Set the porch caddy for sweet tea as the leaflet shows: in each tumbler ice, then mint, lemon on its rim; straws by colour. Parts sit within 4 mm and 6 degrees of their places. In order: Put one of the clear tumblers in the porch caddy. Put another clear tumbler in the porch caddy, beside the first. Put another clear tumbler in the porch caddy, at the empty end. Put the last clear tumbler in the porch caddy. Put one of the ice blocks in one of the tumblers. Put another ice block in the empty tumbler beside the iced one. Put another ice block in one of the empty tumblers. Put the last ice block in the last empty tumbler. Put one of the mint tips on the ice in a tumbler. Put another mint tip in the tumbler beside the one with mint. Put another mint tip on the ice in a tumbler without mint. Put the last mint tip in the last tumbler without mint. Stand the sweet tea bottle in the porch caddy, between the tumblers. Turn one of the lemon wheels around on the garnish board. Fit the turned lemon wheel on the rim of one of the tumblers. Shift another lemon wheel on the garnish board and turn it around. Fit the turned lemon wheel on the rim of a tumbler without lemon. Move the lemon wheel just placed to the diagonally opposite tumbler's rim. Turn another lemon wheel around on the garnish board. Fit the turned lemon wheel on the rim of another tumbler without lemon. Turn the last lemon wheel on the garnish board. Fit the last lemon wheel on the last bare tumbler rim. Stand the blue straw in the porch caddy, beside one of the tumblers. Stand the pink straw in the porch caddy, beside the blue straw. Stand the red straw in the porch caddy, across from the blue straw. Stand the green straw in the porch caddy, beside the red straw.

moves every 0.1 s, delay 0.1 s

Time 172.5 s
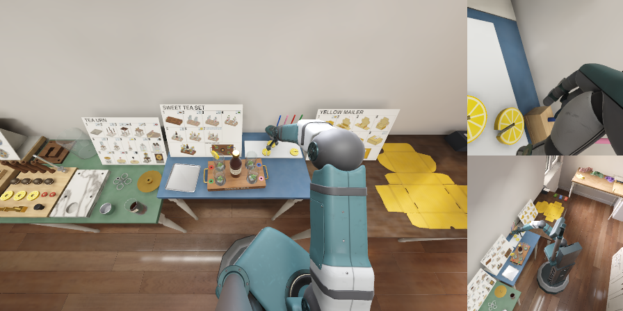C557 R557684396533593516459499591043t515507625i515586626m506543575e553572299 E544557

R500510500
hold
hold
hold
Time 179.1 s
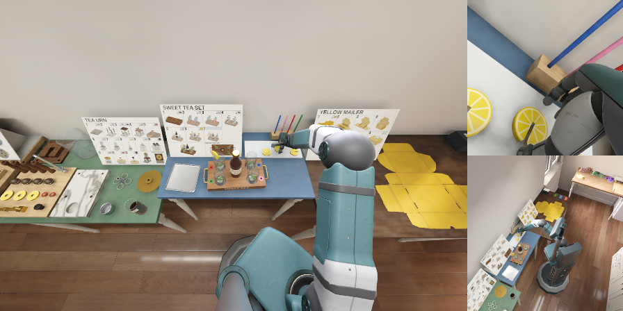C557 R568692388500600501513499599043t515507624i515587626m506543574e560574299 E544557

R500506500
hold
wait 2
Rt500504500i500496500
hold
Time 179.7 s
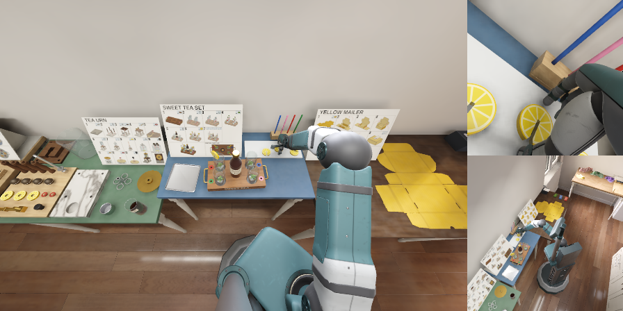C557 R568694388500600501513499599043t515507624i515587626m506543574e560576300 E544557

Rt500504500
Rt500504500i500496500
Rt500504500i500496500
Ri500496500
Rt500504500i499495500
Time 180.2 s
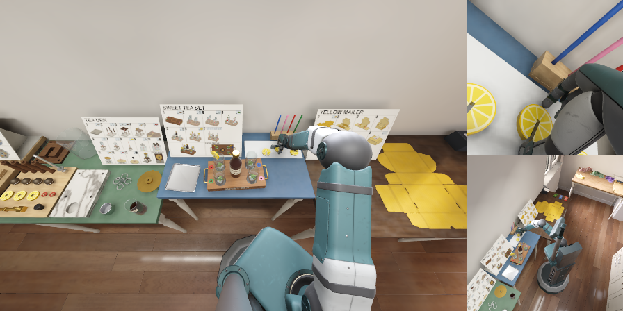C557 R568694388500600501513499599035t515512624i516581626m506543574e560576300 E544557

Rt500504500i499495500
Rt500504500i500494500
Rt500501500i500497500
Rm500500499
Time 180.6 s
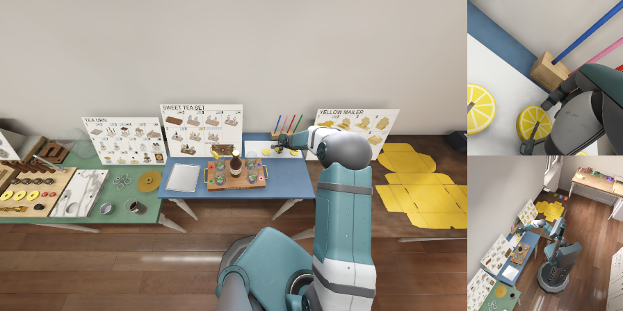C557 R568694388500600501513499599030t515514625i515576626m506543574e560576300 E544557

Rm500500498
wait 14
Rt500499500i500501500m500500501
Rt500495500i500505500m500500503
Rt498495500i502505500
Rt491497500i509502500m500501503
Rt483503500i516497500m500501503
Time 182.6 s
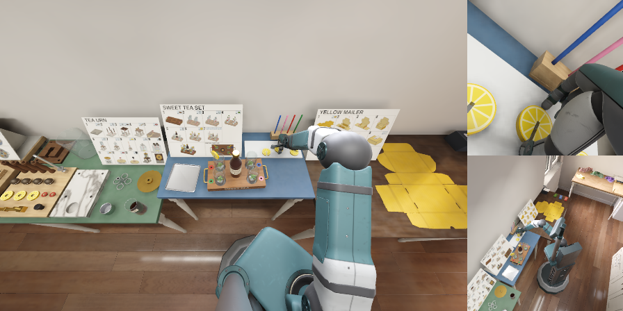C557 R568694388500600501513499599036t515511625i515580626m506543574e560576300 E544557

Rt480507500i519493500
Rt486509499i514492500m500501502
Rt494508500i506493500
Rt500507501i499493500m500500501
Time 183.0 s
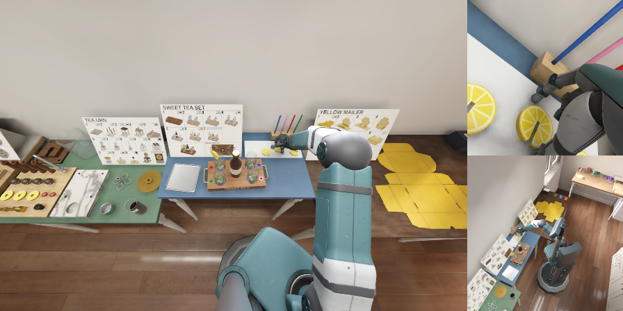C557 R568694388500600501513499599029t494515624i536575626m506544577e560576300 E544557

Rt503506501i497494500m500500501
Ri496496500m500500501
Rt504502500i496498499
Rt506500500i494500499m500500501
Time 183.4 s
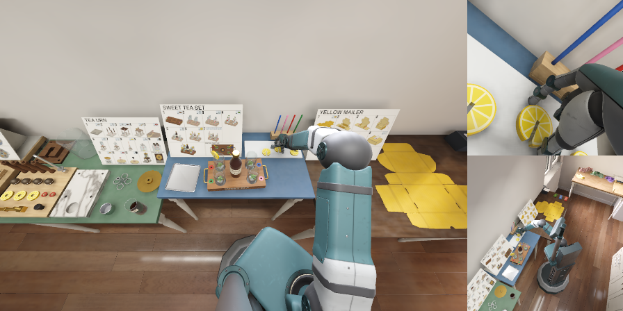C557 R568694388500600502513498599021t494521625i535569626m506545579e560576300 E544557

Rt509499500i493501499
Rt511498500i490501500
Rt513499500i489500500
Rt513500500i489499500
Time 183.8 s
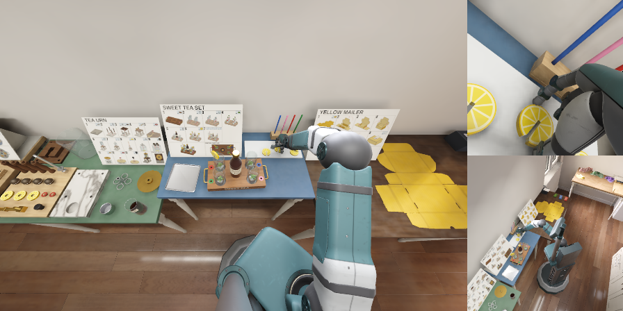C557 R568694388500600501513499599029t502516625i526575626m506544579e560576300 E544557

Rt512502500i490498500
Rt510503500
Rt505500500i496500500
Rt502497500i498503500
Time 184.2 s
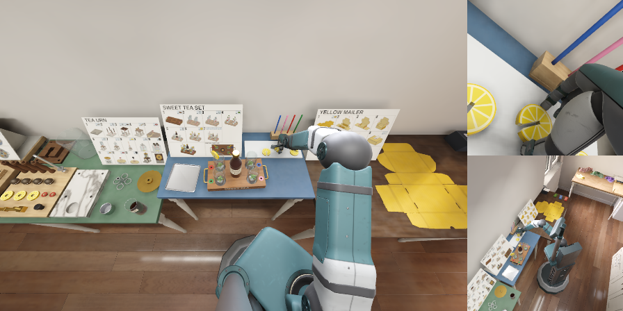C557 R568694388500600501513499599032t515514625i515577626m506544579e560576300 E544557

Rt500496500i499504500
Rt494497500i505503500
Rt485500500i514500500
Rt478505500i520495500
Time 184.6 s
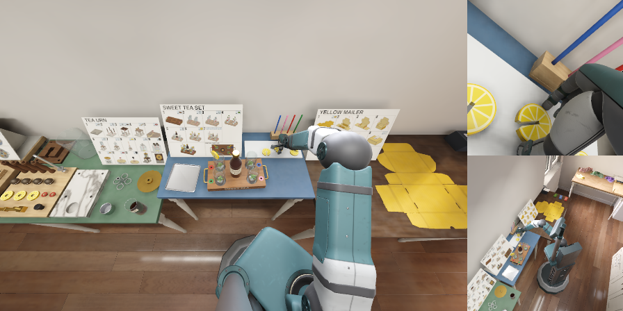C557 R568694388500600501513499599037t516511625i514580626m506545580e560576300 E544557

Rt480508499i519492499
Rt489509499i510492499
Rt498508500i502493500
Rt503507501i498494500
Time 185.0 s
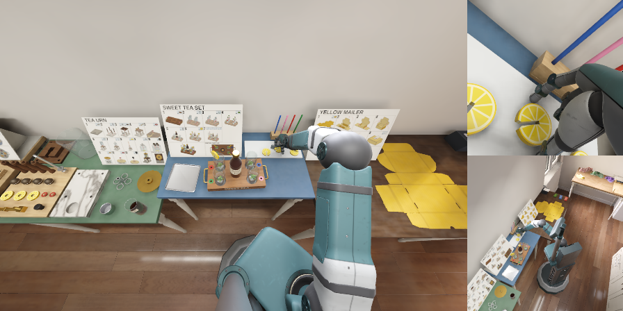C557 R568694388500600501513499599028t492516624i537573626m506545580e560576300 E544557

Rt504505501i497495500
Rt504502500i497497499
Rt505500500i495499499
Rt507499500i492500500
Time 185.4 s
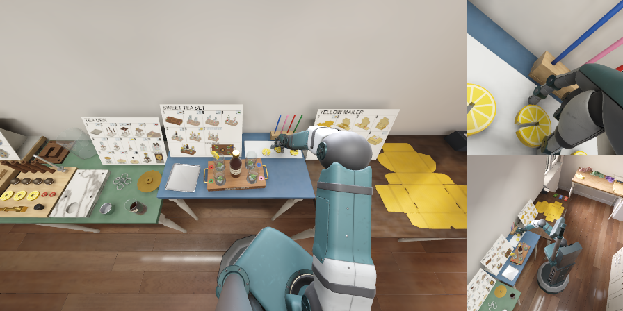C557 R568694388500600502513498599021t495521625i535570626m506545580e560576300 E544557

Rt510499500i491501500
Rt512499500i489501500
Rt513500500i489500500
Rt512501500i489499499
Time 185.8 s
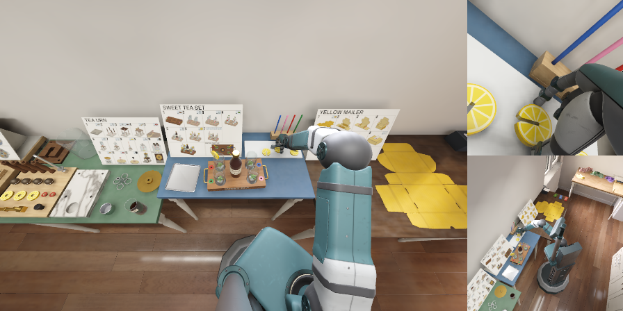C557 R568694388500600501513499599029t503516625i526575626m506545580e560576300 E544557

Rt511503500i492498500
Rt506500500i495500500
Rt504498500i498502500
Rt502496500i499504500
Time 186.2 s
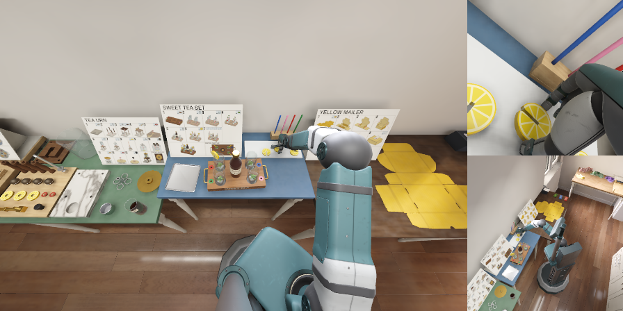C557 R568694388500600501513499599033t516514625i514577626m506545580e560576300 E544557

Rt498496500i502503500
Rt488498500i510501500
Rt480503500i518496500
Rt478508499i521493499
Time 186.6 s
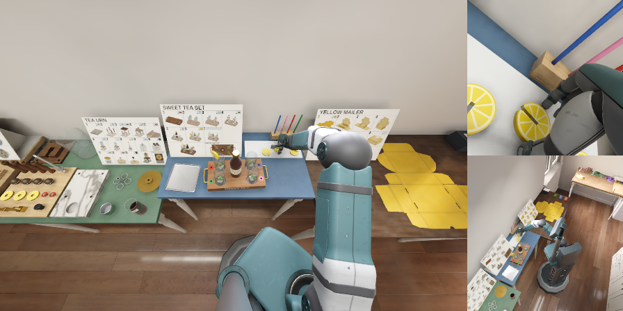C557 R568694388500600501513499599038t514510625i517580626m506545580e560576300 E544557

Rt485509499i514492499
Rt495508499i505493499
Rt501507500i498493500
Rt503506501i496494500
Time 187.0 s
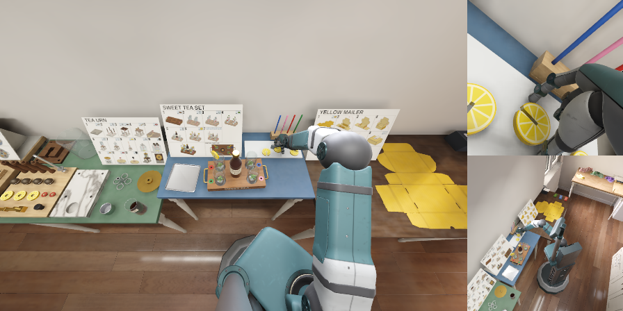C557 R568694388500600501513499599025t492518624i537572626m506545580e560576300 E544557

Rt503503501i497496500
Rt503502501i497498500
Rt505501500i497499500
Rt506500500i496500500
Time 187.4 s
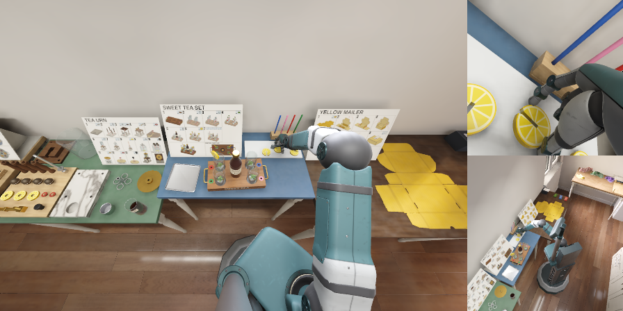C557 R568694388500600501513499599021t494521625i534569626m506545580e560576300 E544557

Rt507500500i495500500
Rt506500500i494500499
Rt506500500i494500499
Rt506501500i495499499
